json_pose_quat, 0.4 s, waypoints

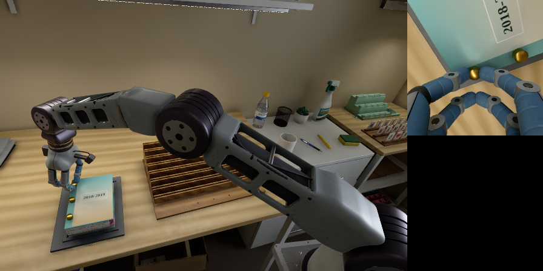R 978 -392 874, 11 -2 -99, 22 98 1, 10, tips 19 -13 146, 18 13 146, -18 6 145, -18 -5 145. Base. Camera 693 164 1458, -19 -79 -58, -98 16 10
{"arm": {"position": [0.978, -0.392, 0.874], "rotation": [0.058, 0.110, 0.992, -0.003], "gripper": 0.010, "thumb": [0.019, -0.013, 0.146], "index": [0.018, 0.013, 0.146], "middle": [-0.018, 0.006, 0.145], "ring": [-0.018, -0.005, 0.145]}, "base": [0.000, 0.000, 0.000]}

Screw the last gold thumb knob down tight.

{"arm": {"position": [0.968, -0.404, 0.874], "rotation": [0.046, 0.539, 0.841, -0.035], "gripper": 0.000, "thumb": [0.019, -0.002, 0.141], "index": [0.018, -0.006, 0.138], "middle": [-0.018, -0.011, 0.136], "ring": [-0.018, 0.012, 0.136]}}
